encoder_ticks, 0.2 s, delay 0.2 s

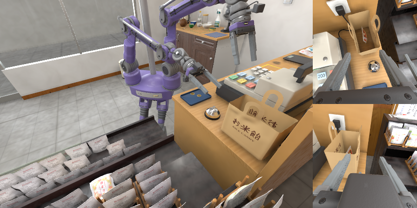R joints -62 23 106 -50 20 46, 386 461 370, 64 70 -31, 74 -68 0, 70. L joints 55 0 66 17 57 158, 333 566 483, 40 30 -87, 59 -81 0, 70. Torso joints 287. Camera 965 415 718, -74 -28 -61, -30 95 -7
1348,2305,3257,1479,2276,2570,70,2670,2050,2801,2245,2700,3844,70,287

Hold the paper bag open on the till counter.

done
